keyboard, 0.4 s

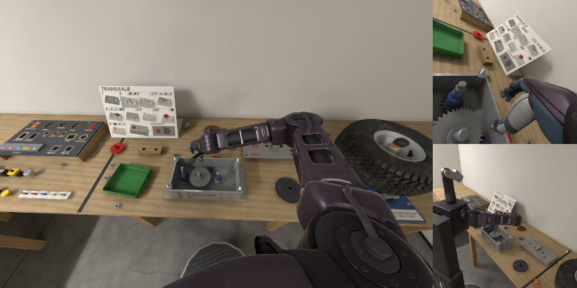R -85 532 375, -2 100 0, -58 -1 82, 45, tips 13 11 105, 20 69 106, 6 68 105, -8 34 55, -18 33 50. Base. Head -20 50. Camera 672, 0 77 64, 100 0 0

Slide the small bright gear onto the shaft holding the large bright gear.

> d69 f22 w64 e8
